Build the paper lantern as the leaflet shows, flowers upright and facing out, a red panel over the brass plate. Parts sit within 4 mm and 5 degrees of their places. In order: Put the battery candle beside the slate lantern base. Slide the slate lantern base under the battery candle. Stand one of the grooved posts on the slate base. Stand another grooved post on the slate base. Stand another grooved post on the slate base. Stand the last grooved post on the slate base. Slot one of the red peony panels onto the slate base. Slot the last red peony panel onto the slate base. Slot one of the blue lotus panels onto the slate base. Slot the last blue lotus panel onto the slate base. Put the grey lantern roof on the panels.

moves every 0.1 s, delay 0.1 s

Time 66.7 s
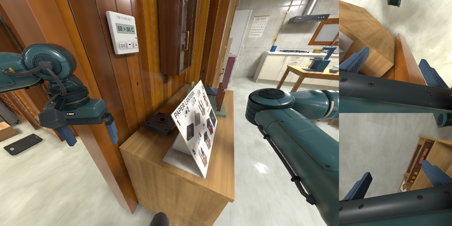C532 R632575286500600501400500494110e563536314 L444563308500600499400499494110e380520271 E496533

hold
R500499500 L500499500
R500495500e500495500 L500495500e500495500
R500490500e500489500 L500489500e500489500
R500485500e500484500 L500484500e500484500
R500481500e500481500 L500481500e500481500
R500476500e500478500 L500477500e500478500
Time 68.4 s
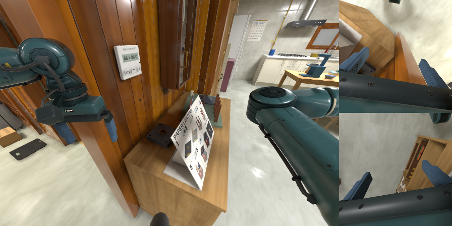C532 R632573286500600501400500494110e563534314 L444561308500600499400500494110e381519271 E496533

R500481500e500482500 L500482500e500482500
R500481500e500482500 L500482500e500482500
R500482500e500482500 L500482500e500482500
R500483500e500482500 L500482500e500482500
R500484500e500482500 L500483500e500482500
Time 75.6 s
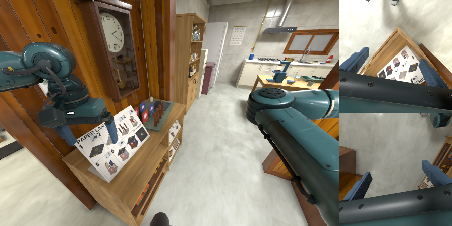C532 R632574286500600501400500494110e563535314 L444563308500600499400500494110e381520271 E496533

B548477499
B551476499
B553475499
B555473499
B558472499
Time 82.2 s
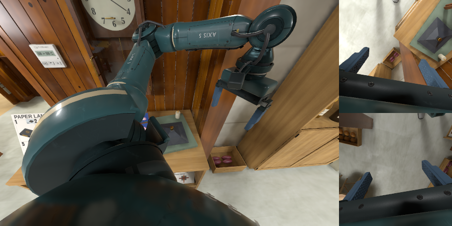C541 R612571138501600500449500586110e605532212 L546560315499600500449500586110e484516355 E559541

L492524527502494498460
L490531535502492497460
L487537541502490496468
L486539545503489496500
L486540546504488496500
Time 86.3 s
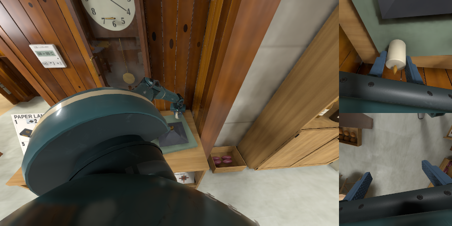C541 R612571138501600500449500586110e605532212 L517656423506593537401500516037e477559356 E559541

L500500500
hold
hold
hold
L500491500e498490503
L499480498500498500500
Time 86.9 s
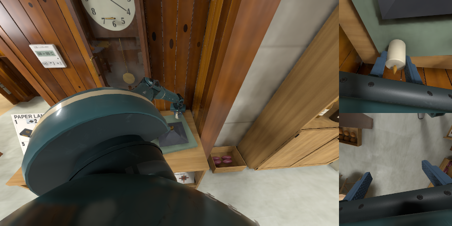C541 R612571138501600500449500586110e605532212 L517656423506593536401500516037e477559356 E559541

L496468490500493500500
L493462480500488500500
L490458470500482500500
L487457463499477500500
L486456460499474500500
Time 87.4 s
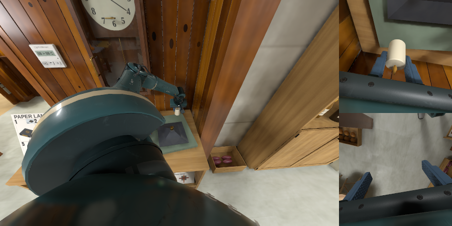C541 R612571138501600500449500586110e605532212 L513634411497593537400500490037e460543357 E559541

L486457459499474500500
L486456459500474500500
L486457459500474501500
L487456458499474501500
L487456458499474500500
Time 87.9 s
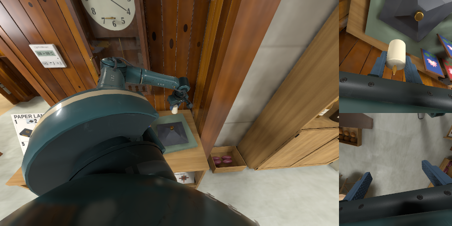C541 R612571138501600500449500586110e605532212 L506613391482593533413501450037e448539354 E559541

L486457458499474500500
L486458458499474501500
L488461462499477501500
L491467467499480501500
L493476476499485500500
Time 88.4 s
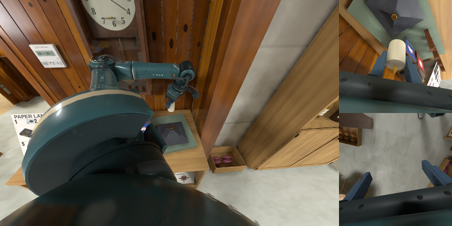C541 R612571138501600500449500586110e605532212 L500591370470593522443501418037e442538351 E559541

L495484484499490500500
L497492492
hold
hold
hold
B498501500
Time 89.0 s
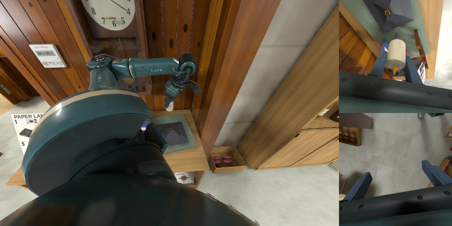C541 R612571138501600500449500586110e605532212 L498585364467593517454500411037e441538351 E559541

B493505500
B485510499
B477515499
B470520499
B463524499
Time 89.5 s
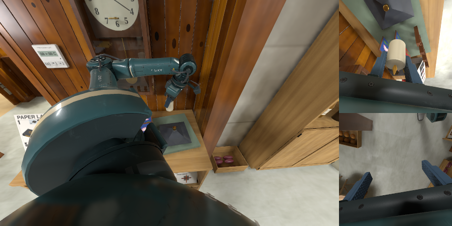C541 R612571138500600500449500586110e605532212 L498585364467593517454500411037e440538351 E559541

B458528499
B453531498
B449534498
B446535498
B445536498
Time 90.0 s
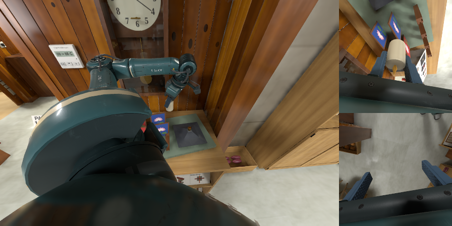C541 R612571138501600500449500586110e601532212 L498585364467593517454500411037e437538351 E559541

B444537498
B444537498
B446536498
B449534498
B453531499
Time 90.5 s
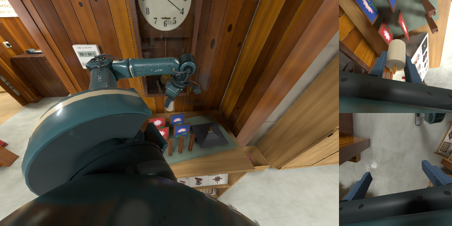C541 R612571138501600500449500586110e605532212 L498585364467593517454500411037e441538351 E559541

B458528499
B463524499
B469520499
B477515499
B484511499
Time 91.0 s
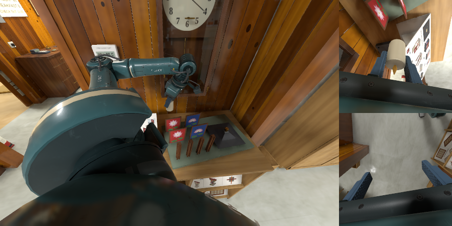C541 R612571138501600500449500586110e605532212 L498585364468593517454500411037e441538351 E559541

B492505500
hold
hold
hold
hold
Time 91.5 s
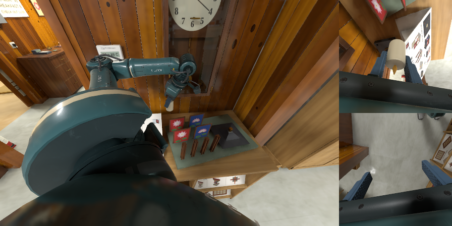C541 R612571138501600500449500586110e605532212 L498585364467593517454500411037e441538351 E559541

L498500500
L491500502500497500500
L480500504500494500500
L466500508500491500500
L455500512500488500500
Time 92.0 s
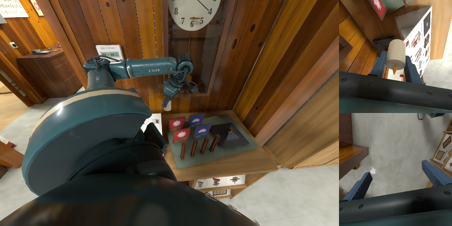C541 R612571138501600500449500586110e605532212 L492585366466593515459500409037e434540347 E559541

L448500516500485500500
L444500520500483500500e467503474
Re500500499 L444499525500483501500e473492476
Re500500499 L445499528500483501500e481482481
L449499533500483501500e489478488
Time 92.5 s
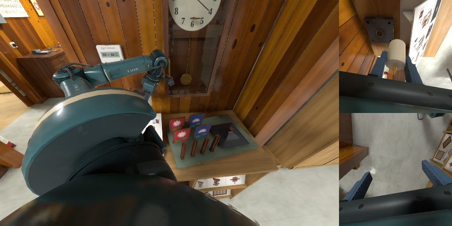C541 R612571138501600500449500586110e605532212 L467585375464593506484500401037e420541337 E559541

L453500537500483500500e498477496
L458502542501483500500e507483506
L463508542501484500500
L472522536501488500500
L480537527501492501500
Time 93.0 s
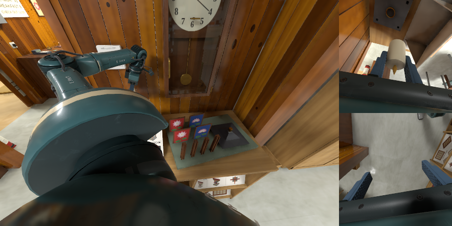C541 R612571138501600500449500586110e605532212 L442587395464593493516499401037e420532336 E559541

L488545518500495501500
L494547510500497500500
L499547505
L501546502
L501545501
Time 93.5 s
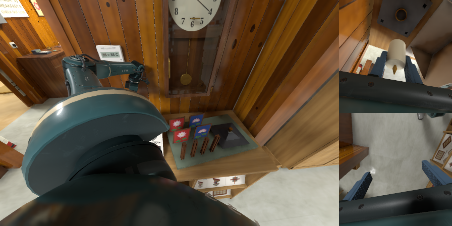C541 R612571138501600500449500586110e605532212 L435611404464593490526499403037e429536344 E559541

L501544501
L501544501
L501543500
L501543500501500500500
L501541500
